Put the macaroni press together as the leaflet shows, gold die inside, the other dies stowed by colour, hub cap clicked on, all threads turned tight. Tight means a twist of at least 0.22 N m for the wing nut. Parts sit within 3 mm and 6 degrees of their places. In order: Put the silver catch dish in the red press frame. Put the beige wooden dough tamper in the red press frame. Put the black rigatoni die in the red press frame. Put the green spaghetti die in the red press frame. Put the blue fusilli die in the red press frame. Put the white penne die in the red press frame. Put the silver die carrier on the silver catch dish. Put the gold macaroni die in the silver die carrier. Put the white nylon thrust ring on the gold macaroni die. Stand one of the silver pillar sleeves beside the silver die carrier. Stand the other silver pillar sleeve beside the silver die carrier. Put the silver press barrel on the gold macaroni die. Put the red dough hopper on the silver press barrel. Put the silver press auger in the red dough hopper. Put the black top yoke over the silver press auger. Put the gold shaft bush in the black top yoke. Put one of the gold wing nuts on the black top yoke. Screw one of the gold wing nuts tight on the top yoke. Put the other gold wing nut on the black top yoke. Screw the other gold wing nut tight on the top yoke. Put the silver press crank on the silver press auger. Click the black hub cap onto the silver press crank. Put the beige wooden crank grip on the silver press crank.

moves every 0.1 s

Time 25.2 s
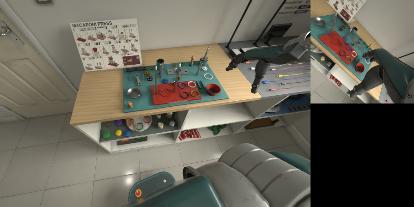C555 R575574329501600500466501594096t515488623i521606624m504606625r487607622l472604602e614581255

R499500499
R499497499
R499490499e500491500
R499482500e500484500
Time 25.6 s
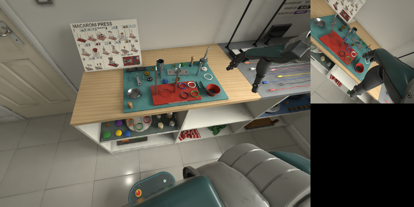C556 R575573329501600500466501594096t515488623i521606624m504606625r487607622l472604602e614581256

R499478500e500480499
R499481499e499482497
R499488499e499488496
hold
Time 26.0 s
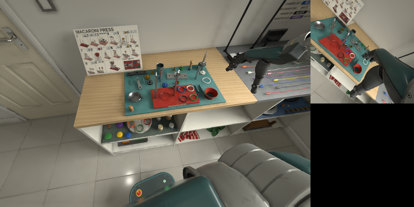C555 R575575329501600500466501594096t515488623i521606624m504606625r487607622l472604602e614581255

hold
hold
hold
hold
B501498499
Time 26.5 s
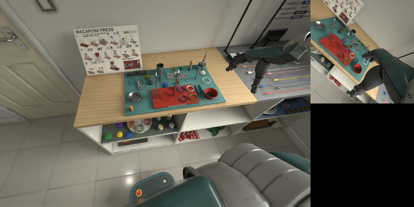C555 R575574329501600500466501594096t515488623i521606624m504606625r487607622l472604602e614581255

B503493496
B506486492
B509478489
B512470485
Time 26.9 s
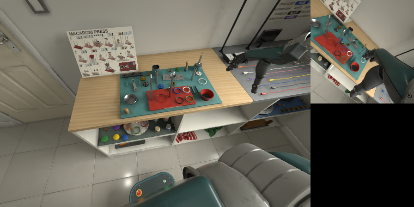C555 R576574330501600500466500594096t515488623i521606624m504606625r487607622l472604602e613581255

B514464482
B516460479
B517457477
B518455476
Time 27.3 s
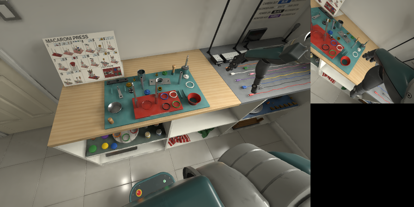C555 R575574329501600500466501594096t515488623i521606624m504606625r487607622l472604602e612581255

B519454476
B518454476
B517456477
B516460479
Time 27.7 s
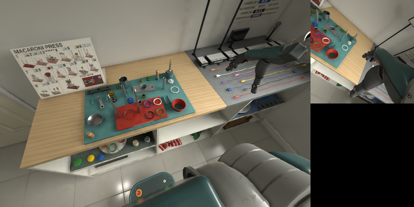C556 R575575329500600499466501594096t515488623i521606624m504606625r487607622l472604602e612581254

R498499498 B515464481
B512470484
B509476488
B507484492
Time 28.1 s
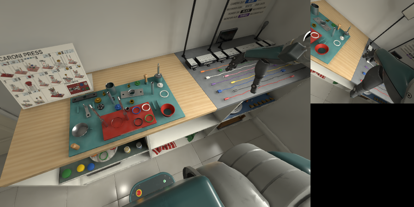C556 R575575329500600499466501594096t515488623i521606624m504606625r487607622l472604602e613581255

B504491495
hold
hold
hold
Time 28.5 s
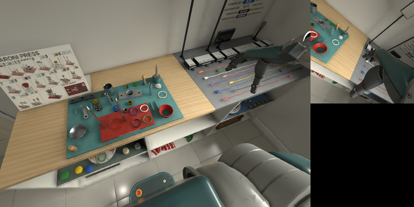C555 R575574329501600500466501594096t515488623i521606624m504606625r487607622l472604602e614581256

hold
hold
hold
hold
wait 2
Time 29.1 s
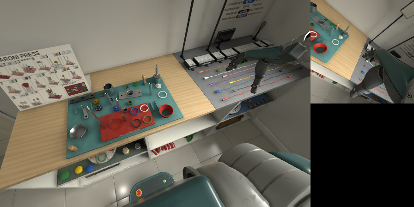C555 R575574329501600500466501594096t515488623i521606624m504606625r487607622l472604602e614581255

R498500500
R497501501500500501500
R495501502500501502500e498504503
R494501503499501502500e498506506
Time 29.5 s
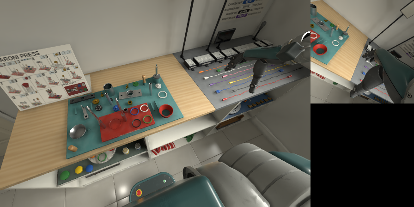C555 R574575330499600499467500594096t515488623i521606624m504606625r487607622l472604602e614581256

R492502504499501502500e497506508
R490503505499501503500e497506507
R487503506499502504500e496506509
R486503507499502504500e495508512
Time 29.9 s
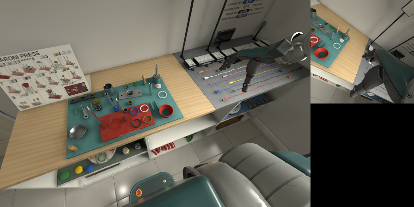C555 R570576332495600498468500595096t515488623i521606624m504606625r487607622l472604602e613583260

R485502508499502504500e495507514
R483502509499502504500e495506515
R481502509499502505500e493507516
R479501510498502505500e493506518
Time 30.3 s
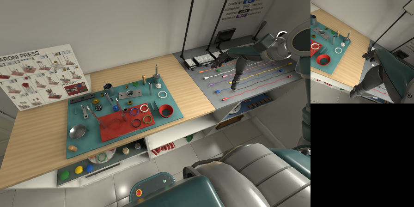C555 R562577337487599496471500596096t515488623i521606624m504606625r487607622l472604602e611586267

R478500510498503504500e492505521
R477499510499503504500e492504520
R476499510499503504500e492504520
R475498510499503504500e491502521
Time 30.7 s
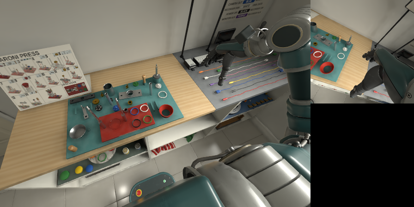C556 R553577342481598494476501597096t515488623i521606624m504606625r487607622l472604602e608586276

R475496511499503503500e490500523
R475495510499504503500e490498523
R474494510499504503500e490497523
R474494509499505503500e490496523
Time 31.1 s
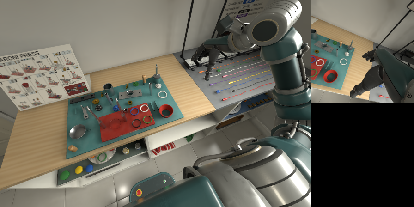C556 R542576347477597493481503598096t515488623i521606624m504606625r487607622l472604602e604585286

R473494509498505504500e488497523
R468498508497505506500e484502523
R459502508495504509500e477508526
R449505506493501511500e471512529
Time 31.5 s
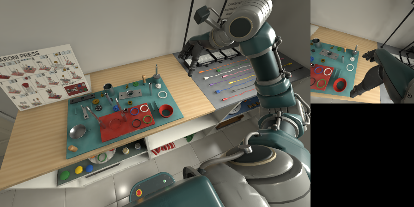C556 R527575351467594489487507599096t515488623i521606624m504606625r487607622l472604602e598584297

R442505504492497510500
R437503501493495508500
R434500497495494506500e461502532
R433497492496493504500e462495531
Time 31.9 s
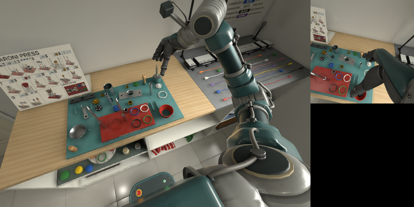C556 R500576352459588477478515596096t515488623i521606624m504606625r487607622l472604602e582587311

R434494488497492502500e461490530
R435493485499492500500e458485529
R437493482501491498500e458481526
R440493478503491496500e459477524
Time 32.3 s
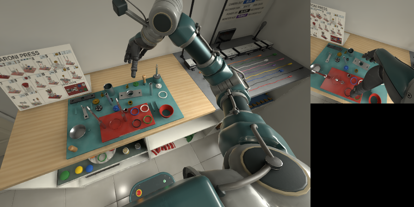C556 R473574346464588470466517593096t515488623i521606624m504606625r487607622l472604602e564581324

R444494476504491495500e459474521
R449495475506492494500e461473517
R454496476507492493500e462472513
R460497477507493493500e465469510
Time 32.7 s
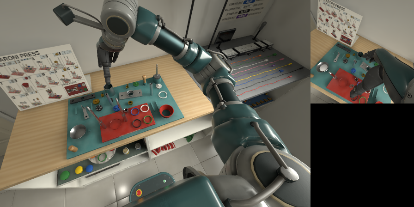C556 R452572336477594474457514589096t515488623i521606624m504606625r487607622l472604602e546569332

R465499478508495493500e468469507
R470500480509496493500e472471505
R474501483509496493500e472470502
R478502486509497493500e477473501
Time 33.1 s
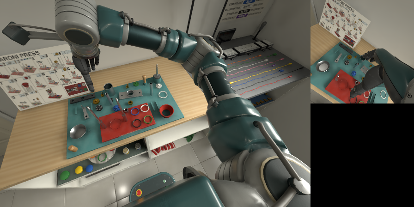C556 R440573330488598485452508588096t515488623i521606624m504606625r487607622l472604602e534556335

R482501488508498494500e480475499
R485502490508498495500e482480498
R488501492507498495500e486482498
R491501494506499496500e487483497
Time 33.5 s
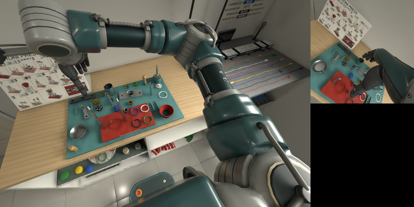C556 R435573327497600495450502587096t515488623i521606624m504606625r487607622l472604602e525546334

R493502495505500497500e492488498
R495501496503499498500e493492498
R497500497502499499500
hold
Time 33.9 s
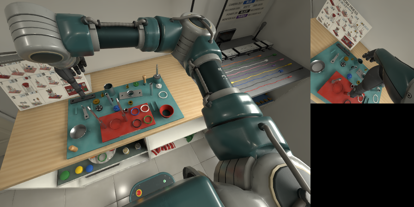C556 R433574326499600500450500586096t515488623i521606624m504606625r487607622l472604602e523542334

hold
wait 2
R499500498
R498500497
hold
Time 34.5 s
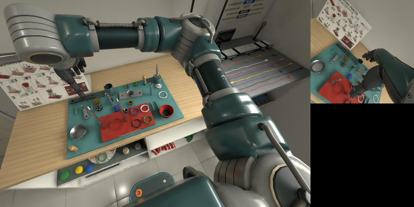C556 R433574326499600500450500586096t515488623i521606624m504606625r487607622l472604602e522542333

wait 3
Rr500498500
Ri501500500m501500500r500475500l501490505
Ri502500500m502500500r501445484l504460505
Ri502500500r502442458l507438483
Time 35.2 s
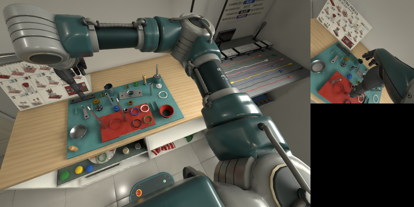C556 R433574326499600500450500586096t515488623i522605624m505606625r487589622l472598606e522542333

Rr502464447l506449456
Rr501489464l503477457
Rr501499486l500499478
Rr501500496l500501494
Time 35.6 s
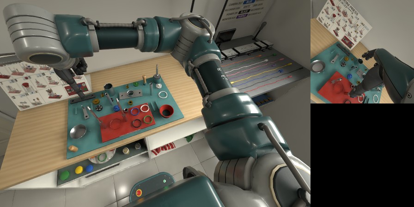C556 R433574326499600500450500586096t515488623i523606624m506606625r490540568l479538564e522542333

R498501498t500503501i500495501m500497500l500501495
R494506496501500499500t500505501m500495500
R489515494501499498500m500495500
R482529491501498498500t500504501i500497500
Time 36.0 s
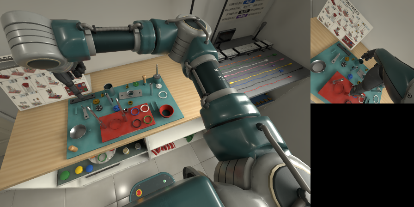C556 R431577325501600500449500586094t515492624i523601625m506602625r490540566l478539559e519543333

R478540490501497498500t500501500i501500500
R476545489502497497500e477520495
R475547489502496497500e475518493
R474547488502496497500
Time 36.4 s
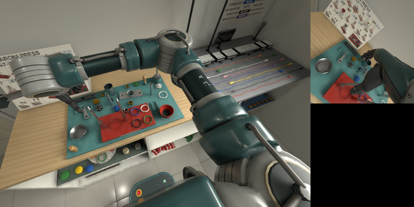C556 R422593321504600502446501584092t515494624i524601625m506601625r491540566l478539559e509551331

R475547488502496498500
R475547488502496498500
R475548489503497498500e475532485
R474547489503497498500e475539481
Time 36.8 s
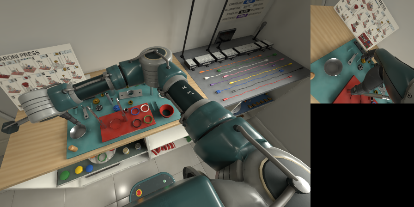C556 R410615317509599506441501581092t515493624i524601625m506601625r491540566l478539559e498562326

R474547488502496498500e478544478
R476546489502496498500e481545475
R479544491503497498500e484541474
R486535493502498499500e490532479
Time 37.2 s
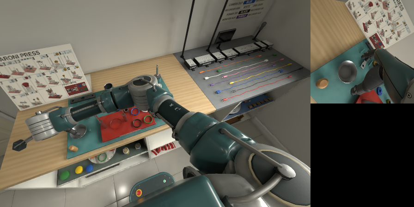C556 R400635313512599509437501578092t515493624i524601625m506601625r491540566l478539559e490580316

R493525496501498500500e495525485
R498512499
R500504499
hold
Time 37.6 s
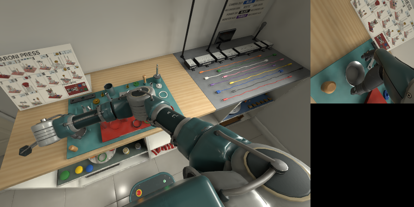C556 R398642312513599510436501577092t515493624i524601625m506601625r491540566l478539559e488587312

hold
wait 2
R501499500
R502499501
hold
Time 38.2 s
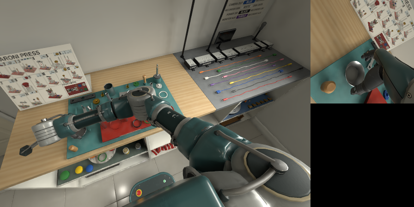C556 R398642313512599510436501577092t515493624i524601625m506601625r491540566l478539559e489587312

hold
hold
R502505499t500504500i500496500m500497500
R503510499500501500500t500504501i500498500m500499500
R502513499t500509501i499496501m500496500r500500498l501500499
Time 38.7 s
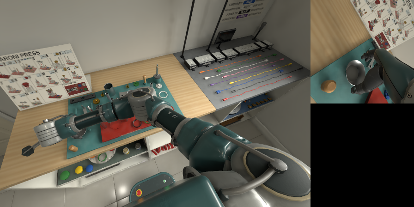C556 R399644313513599509436501577087t515496624i524598625m506599625r491540566l478539559e489588312

R501512499t500501500i499500500m501500500r499500500l501500500
R500509499t500504500i500497500m500497500r500500499
R501505499t500497499i500500499r500500501l500500501
R501502499m500498500
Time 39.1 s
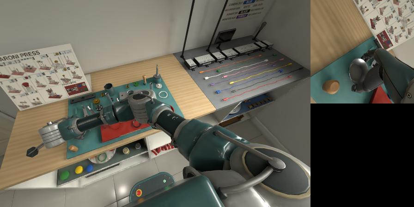C556 R399648313513599509436501577081t516500625i523595625m506596625r490540566l479539559e489590311

Ri500501500
hold
Rt500506500i500494500m500495500
Ri500495500
Rt500506500i500495500m500495500
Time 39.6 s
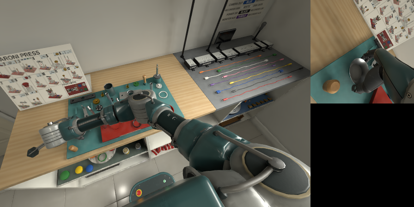C556 R399648313513599509436501577076t516502624i523592625m506592625r490540566l479539560e490590311

Rt499501500i500495500m500495500
Rt499502500i500499500m500499500
Rt500509501i500498501m500498500r500500499l500500499
Rt501516501i500496501m500496500r500500497l500500497
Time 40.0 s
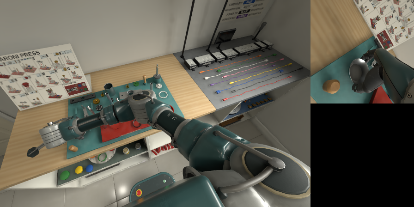C556 R399648313513599509436501577073t515503624i524591626m506591625r490540566l479539559e490590311

Rt501517500i500493500m500493499l501500497
Ri499492500r500500497
Rr500500497l501501498
Rl500500498
Rm500493500r500500497l500500498
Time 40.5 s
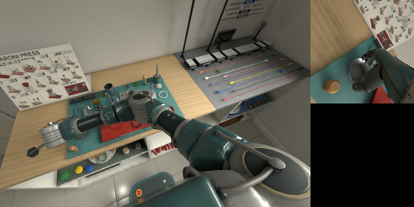C556 R399648313513599509436501577071t515505625i523591625m506591625r490540561l479540555e490590311

Rr500500497l500500498
R500495499
R500486499r500501497l500501498
R501473501
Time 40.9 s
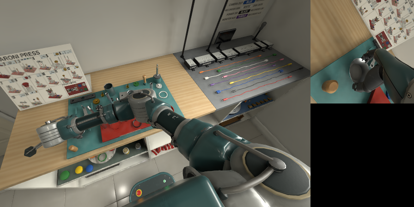C556 R399645313513599509436501577071t515505625i523591625m506591625r491541558l479540553e490589311

R503461503
R505452505500501500500r499501499l500501499e501477513
R508448508500502500500e503473515
R512448513500502499500e506466518
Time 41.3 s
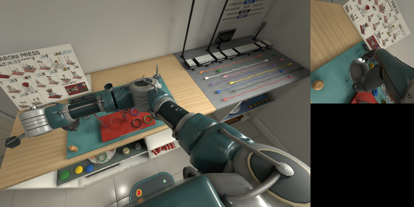C556 R402624316512599509438500578071t515505625i523591625m506591625r490542556l478541551e491580317

R516451518500502499500r500502499e510461520
R520454523500503500500e517456522
R525458526500503500500e524456522
R529461526500502499500e526459519
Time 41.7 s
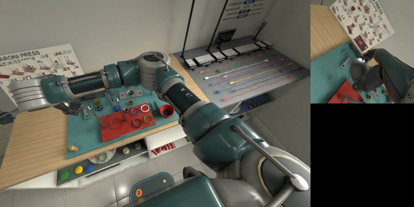C556 R411606326513599509440500580071t515505625i523591625m506591625r490543556l478541551e498563326

R532461521500502499500e529467516
R534460514500503500500
R537460506500503500500
R539463497
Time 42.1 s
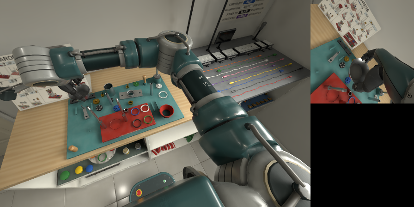C556 R426589331513599509443500582071t515505625i523591625m506591625r490543556l478541551e511551331

R539466490500502499500
R537478486500503499500
R533495485
R526516488499502499500e520509504
